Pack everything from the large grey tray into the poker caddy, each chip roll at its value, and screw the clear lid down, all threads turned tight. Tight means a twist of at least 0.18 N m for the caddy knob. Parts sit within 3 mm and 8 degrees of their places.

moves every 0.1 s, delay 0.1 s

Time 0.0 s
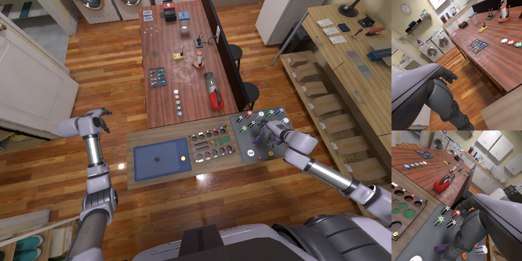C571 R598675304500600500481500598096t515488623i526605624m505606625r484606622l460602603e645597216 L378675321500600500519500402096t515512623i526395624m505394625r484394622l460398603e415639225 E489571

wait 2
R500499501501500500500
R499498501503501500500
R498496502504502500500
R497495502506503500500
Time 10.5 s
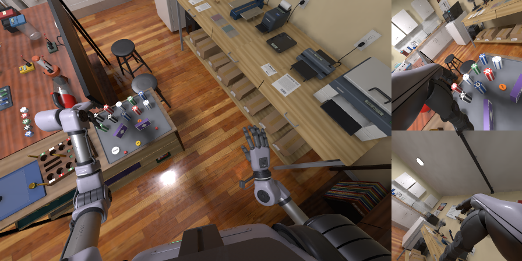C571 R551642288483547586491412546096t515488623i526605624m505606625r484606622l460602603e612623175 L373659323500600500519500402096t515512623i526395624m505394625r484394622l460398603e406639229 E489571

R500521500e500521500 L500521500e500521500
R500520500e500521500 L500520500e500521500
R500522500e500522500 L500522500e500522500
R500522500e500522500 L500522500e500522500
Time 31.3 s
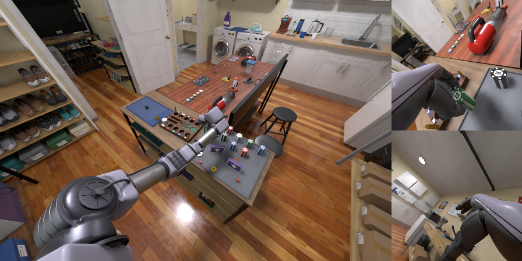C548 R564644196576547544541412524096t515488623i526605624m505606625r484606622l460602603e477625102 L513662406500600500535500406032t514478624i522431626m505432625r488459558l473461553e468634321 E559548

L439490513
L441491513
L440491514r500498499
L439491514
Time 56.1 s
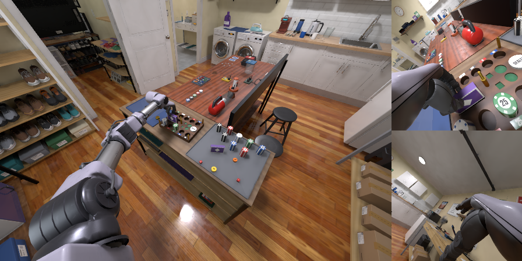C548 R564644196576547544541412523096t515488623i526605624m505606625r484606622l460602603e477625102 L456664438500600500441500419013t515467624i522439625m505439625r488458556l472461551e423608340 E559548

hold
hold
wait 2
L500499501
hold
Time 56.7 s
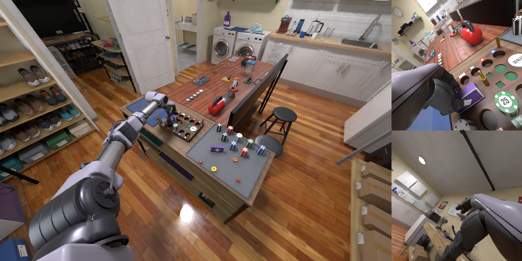C548 R564644196576547544541412523096t515488623i526605624m505606625r484606622l460602603e477625102 L456665438500600500440500420013t515467624i522439625m505439625r488458556l472461551e424608341 E559548

hold
hold
L500502500
L500503501
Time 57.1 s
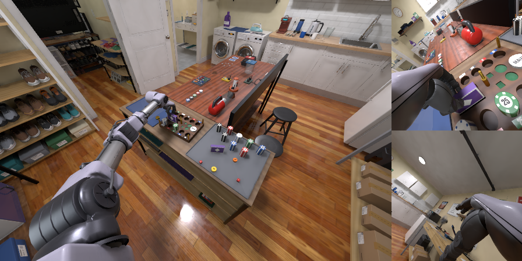C548 R564644196576547544541412523096t515488623i526605624m505606625r484606622l460602603e477625102 L456665438500600500440500420013t515467624i522439625m505439625r488458556l472461551e424608341 E559548

L500504501
L499503501
L499502501
hold
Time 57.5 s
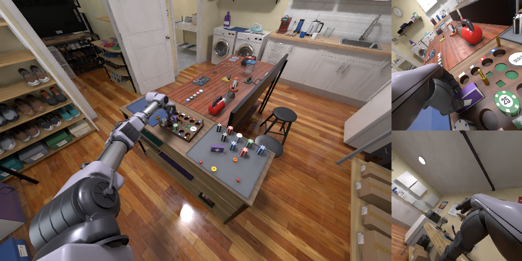C548 R564644196576547544541412523096t515488623i526605624m505606625r484606622l460602603e477625102 L455666439500600500440500420013t515467624i522439625m505439625r488458556l472461551e426609341 E559548

hold
hold
L500506500
L500513500
L501516499
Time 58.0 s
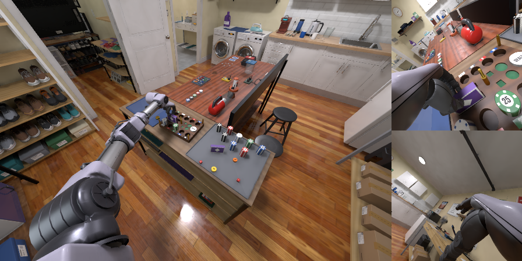C548 R564644196576547544541412523096t515488623i526605624m505606625r484606622l460602603e477625102 L455668439500600500440500420013t515467624i522439625m505439625r488458556l472461551e428610341 E559548

L501512500
L500507501
hold
L500500500
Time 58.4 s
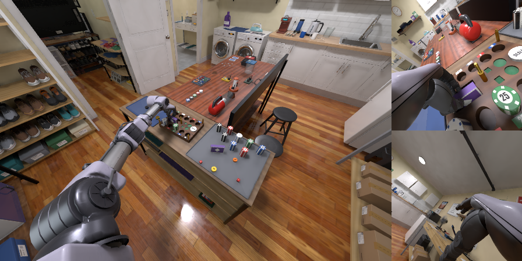C548 R564644196576547544541412523096t515488623i526605624m505606625r484606622l460602603e477625102 L456672439500600500440500420013t515467624i522439625m505439625r488458556l472461551e430611341 E559548

hold
hold
Lt502488497i499507498m500506498r500499500l500499500
Lt501496499i500502499m500502499
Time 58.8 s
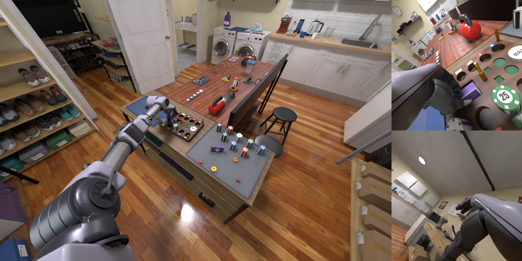C548 R564644196576547544541412523096t515488623i526605624m505606625r484606622l460602603e477625102 L456672439500600500440500420013t515467624i522439625m505439625r488458556l472461551e430611341 E559548

Lt500500499i500499500m500499500r500501500l500501500
Lt500500499r500501500l500501500
Lt500501500i500499500m500499500
Li500499500m500499500
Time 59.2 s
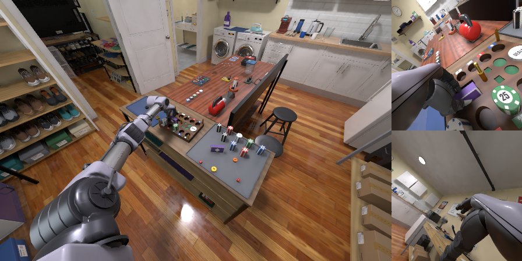C548 R564644196576547544541412523096t515488623i526605624m505606625r484606622l460602603e477625102 L456672439500600500440500420017t515469624i522437626m505437626r488458556l473461551e430611341 E559548

Lt500503500i500497500m500497500
hold
hold
hold
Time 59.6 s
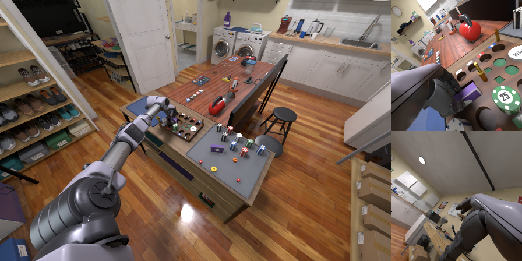C548 R564644196576547544541412523096t515488623i526605624m505606625r484606622l460602603e477625102 L456672439500600500440500420022t515472624i522434626m505435626r488458556l473461551e430611341 E559548

hold
Lr500501504l500501503
Lr500501505l500501505
Lr500502506l500500506
Lr500501506l500500505
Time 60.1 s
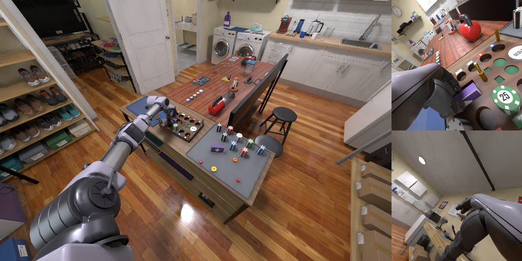C548 R564644196576547544541412523096t515488623i526605624m505606625r484606622l460602603e477625102 L456672439500600500440500420023t515472624i522434626m505434626r489460561l473462556e430611341 E559548

L500499500t500502501i500498500m500498500
L500493500l500501502
L501484499
L504473496500502500500t500501500r500500501
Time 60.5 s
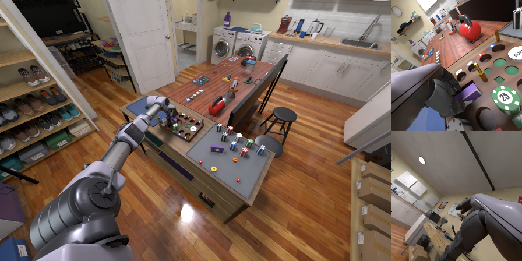C548 R564644196576547544541412523096t515488623i526605624m505606625r484606622l460602603e477625102 L456669439500600500440500420026t515474625i522432626m505433626r489460565l473462560e427610341 E559548

L511465490500504500500
L523468479500508500500
L536476468500512500500
L545491459499515500500
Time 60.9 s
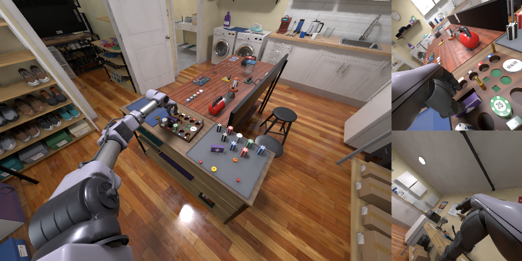C548 R564644196576547544541412523096t515488623i526605624m505606625r484606622l460602603e477625102 L462658433499600501434500425027t515474625i522432626m505432626r489460566l473463560e414603339 E559548

L550500454499516499500
L550505452499517499500
L549506452499518499500
L549506452499518499500
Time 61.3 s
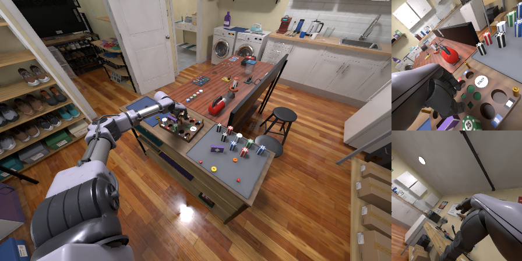C548 R564644196576547544541412523096t515488623i526605624m505606625r484606622l460602603e477625102 L481658414499600501419500442027t515474625i522432626m505432626r489460566l473463560e409601338 E559548

L550506452499519499500
L548505453500519500500
L547505452500519500500
L547505450499520499500
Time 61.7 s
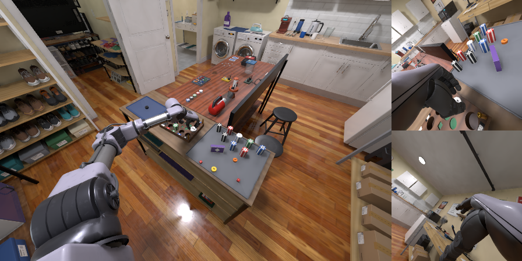C548 R564644196577547544541412523096t515488623i526605624m505606625r484606622l460602603e477625102 L501660394499600501406500465027t515474625i522432626m505432626r489460566l473463560e417616334 E559548

L546506451499520499500
L547505450499521500500
L545505450500520500500
L545505448500521500500
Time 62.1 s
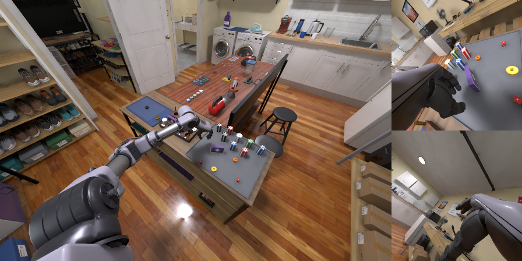C548 R564644196577547544541412523096t515488623i526605624m505606625r484606622l460602603e477625102 L519662374500600500400500493027t515474625i522432626m505432626r489460566l473463560e433633326 E559548

L543505449500521500500
L544505448500522500500
L543505448500522500500
L543505446499523501500
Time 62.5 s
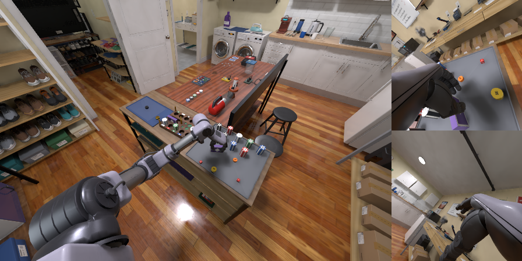C548 R564644196577547544541412523096t515488623i526605624m505606625r484606622l460602603e477625102 L537664353501600501403500523027t515474625i522432626m505432626r489460566l473463560e455644314 E559548

L542504446499523501500
L540506448500522500500
L538510450500522500500
L530521461500517500500
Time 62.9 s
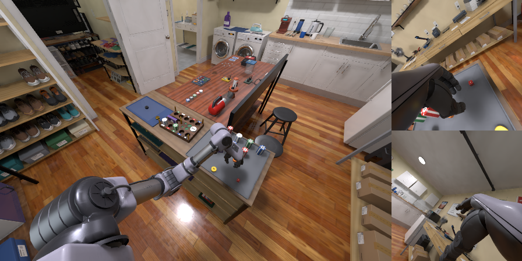C548 R564644196577547544541412523096t515488623i526605624m505606625r484606622l460602603e477625102 L553667330500600500415500553027t515474625i522432626m505432626r489460566l473463560e478647297 E559548

L520529475500511500500
L508531489500505500500
L502525496
L500514500500500500500
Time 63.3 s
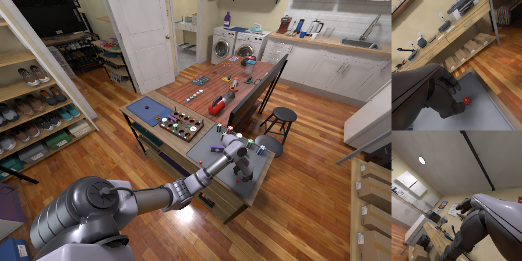C548 R564644196577547544541412523096t515488623i526605624m505606625r484606622l460602603e477625102 L560678321500600500423500564027t515474625i522432626m505432626r489460566l473463560e482647291 E559548

hold
hold
hold
hold
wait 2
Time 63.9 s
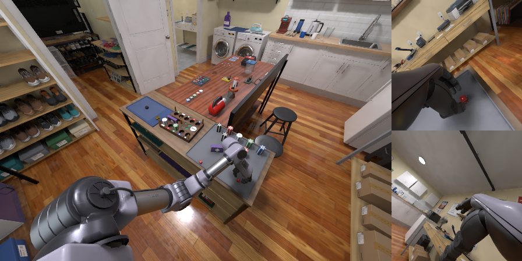C548 R564644196576547544541412523096t515488623i526605624m505606625r484606622l460602603e477625102 L560680321500600500423500564027t515474625i522432626m505432626r489460566l473463560e482647290 E559548

L500505500500499500500
L500510500
L500514499500499500500
L500513500
L500508500
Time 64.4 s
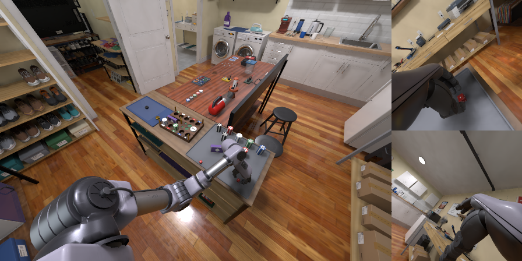C548 R564644196576547544541412523096t515488623i526605624m505606625r484606622l460602603e477625102 L560684321500600500422500563027t515474625i522432626m505432626r489460566l473463560e482648290 E559548

hold
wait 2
Lt500495500i500505500m500504500
Lt500494500i499506500m500506500
Lt500494500i499506500m500506500
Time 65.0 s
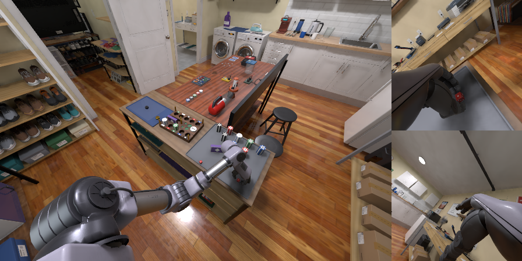C548 R564644196576547544541412523096t515488623i526605624m505606625r484606622l460602603e477625102 L560685321500600500422500563023t515472625i522434626m505434626r489460566l473463560e481648290 E559548

Lt500495500i499506500m500506500
Lt500495500i499506500m500506500
Lt500499500m500504500
Lt501494498i500503498m500502498r500500499
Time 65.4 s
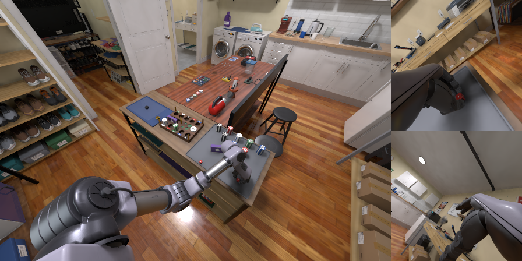C548 R564644196576547544541412523096t515488623i526605624m505606625r484606622l460602603e477625102 L560685321500600500422500563013t515468625i522440626m505441626r489460566l473463560e481648290 E559548

Lt501489496i500504498m500503497r500500497l500500498
Lt502485495i500505498m500504497
Lt501487496m500505498r500500497l500500497
L500495500t501489497r500500497
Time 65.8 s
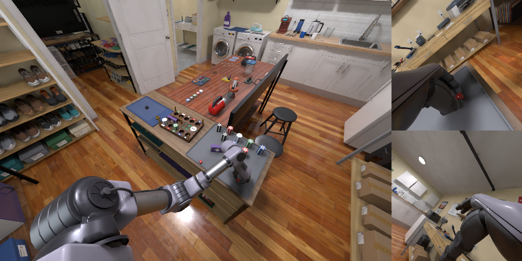C548 R564644196576547544541412523096t515488623i526605624m505606625r484606622l460602603e477625102 L560685321500600500422500563012t515466624i522440626m505440625r489460563l473463558e481648290 E559548

L500487500i499507498r500500497l500500498
L499475503500499500500r500500497l500500498
L496464507500497500500
L488461517500493500500r500499497l500500498
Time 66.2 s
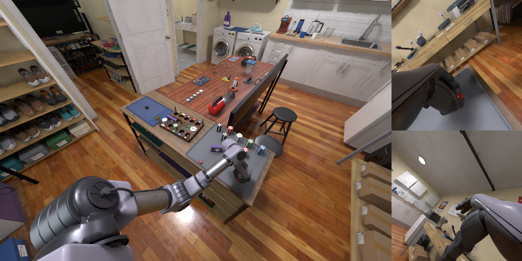C548 R564644196576547544541412523096t515488623i526605624m505606625r484606622l460602603e477625102 L560678322500600500422500562012t515467624i522440626m505440625r489460560l473463555e482647291 E559548

L479465529500488500500
L470476540500483500500r500499498l500499498
L464488548499479500500
L461497552499478500500r500499499l500499498
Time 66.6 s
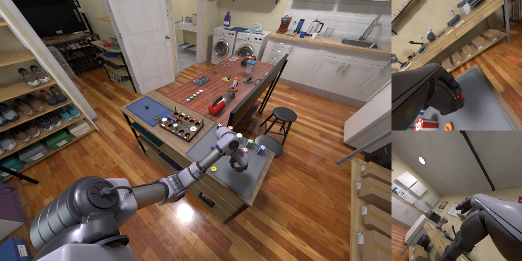C548 R564644196576547544541412523096t515488623i526605624m505606625r484606622l460602603e477625102 L551666334500600501411500547012t515467624i522440626m505440625r488459557l473462553e469646304 E559548

L460500553500477500500
L461500553500477500500
L461500553500477500500r500499499l500499499
L461500554500477500500
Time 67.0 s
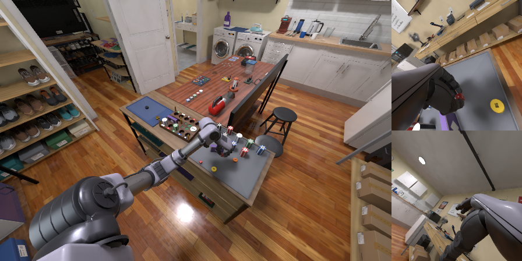C548 R564644196576547544541412524096t515488623i526605624m505606625r484606622l460602603e477625102 L535665356500600500401500516012t515467624i522440626m505440625r488458556l473461551e448641318 E559548

L461500553500477500500
L461500553500477500500
L461500553501477500500
L461500553501477500500
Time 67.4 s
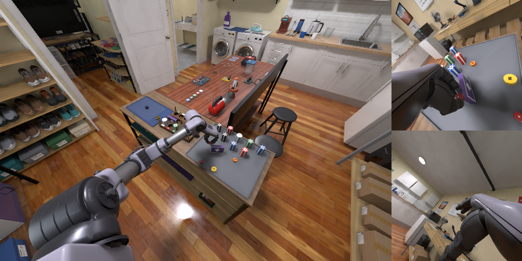C548 R564644196576547544541412524096t515488623i526605624m505606625r484606622l460602603e477625102 L520665378500600499401500483012t515467624i522440626m505440625r488457555l472461551e432631328 E559548

L461501552501477500500
L461500553501477500500
L461500553501477500500
L461500553501477500500
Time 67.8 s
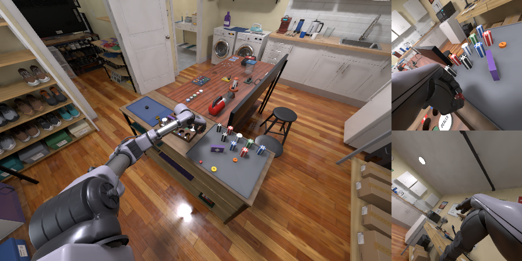C548 R564644196576547544541412523096t515488623i526605624m505606625r484606622l460602603e477625102 L504665400500600499412500452012t515467624i522440626m505440625r488457555l472461551e425623333 E559548

L461501553501477500500
L463503550500478500500
L464506550501478501500
L471514540501482501500
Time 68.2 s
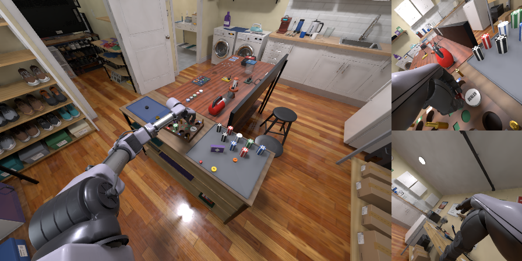C548 R564644196576547544541412523096t515488623i526605624m505606625r484606622l460602603e477625102 L488666422501600499432500427012t515467624i522440626m505440625r488457555l472461551e430619336 E559548

L483523523501489501500
L493526510
L499521502500499501500
L501513500
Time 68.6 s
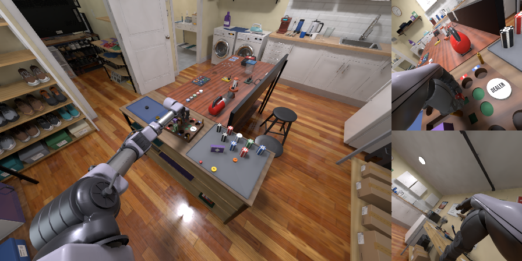C548 R564644196576547544541412523096t515488623i526605624m505606625r484606622l460602603e477625102 L482674431500600500442500418012t515467624i522440626m505440625r488457555l472461551e438621336 E559548

hold
L501501500501500500500
hold
hold
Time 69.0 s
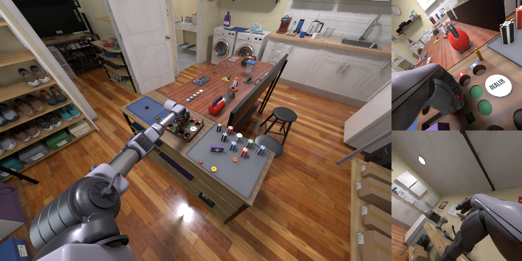C548 R564644196576547544541412523096t515488623i526605624m505606625r484606622l460602603e477625102 L482676431500600500443500418012t515467624i522440626m505440625r488457555l472461551e438621336 E559548

hold
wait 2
L501501500500499503500
L501501500500499506500
L503501500499499507500
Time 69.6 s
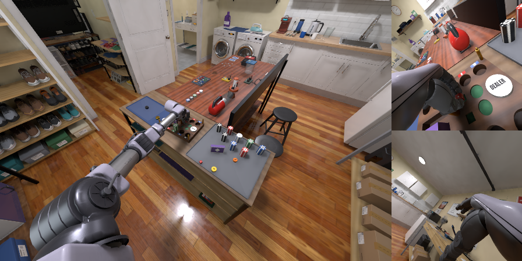C548 R564644196576547544541412523096t515488623i526605624m505606625r484606622l460602603e477625102 L482676431495600500443497418012t515467624i522440626m505440625r488457555l472461551e440622336 E559548

L502501500499499508500
L502500500499499509500
L502501500500499509500
L503501500500499508500
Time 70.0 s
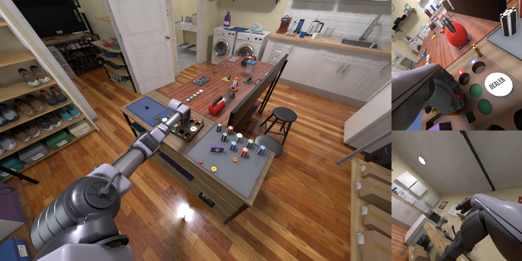C548 R564644196576547544541412523096t515488623i526605624m505606625r484606622l460602603e477625102 L482676431485599499445491417012t515467624i522440626m505440625r488457555l472461551e447622336 E559548

L502501500499499508500
L502501500
L501501500500500502500
L499502500
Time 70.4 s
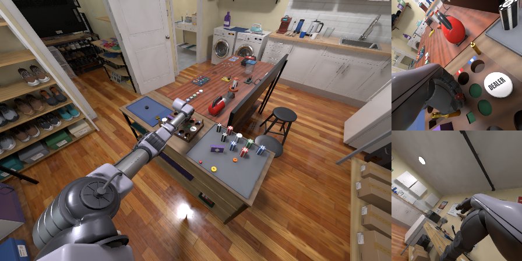C548 R564644196576547544541412523096t515488623i526605624m505606625r484606622l460602603e477625102 L483677431478598498447487417012t515467624i522440626m505440625r488457555l472461551e452621336 E559548

L500502500
hold
L502500501
L502500501
